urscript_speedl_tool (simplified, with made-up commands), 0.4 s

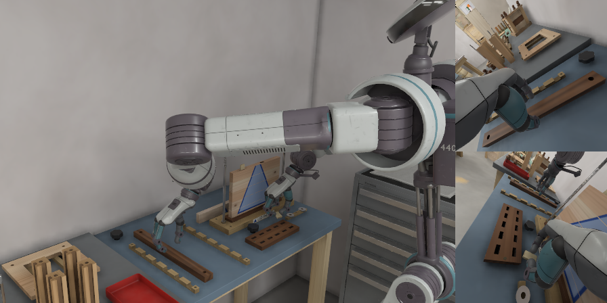R 219 862 1697, -1 100 0, -92 -1 -40, 6, tips 25 38 133, 28 74 136, 9 56 79. L -177 840 1429, 0 100 1, 71 0 70, 48, tips 21 -24 154, 30 -92 155, 6 -93 154. Base. Camera 894, 1 33 94, 100 -3 0

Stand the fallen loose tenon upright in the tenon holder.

right: speedl(in_tool([0.054, -0.125, -0.006, 0.00, 0.00, -0.22]), a=5)
right: rq_move(255)
right: set_thumb([0.000, 0.000, 0.000])
right: set_index([0.000, 0.000, 0.000])
right: set_middle([0.000, 0.000, 0.000])
left: speedl(in_tool([0.000, 0.000, 0.000, 0.00, 0.00, 0.00]), a=5)
left: rq_move(153)
left: set_thumb([0.000, 0.000, 0.000])
left: set_index([0.000, 0.000, 0.000])
left: set_middle([0.000, 0.000, 0.000])
set_base([0.000, 0.000, 0.000])
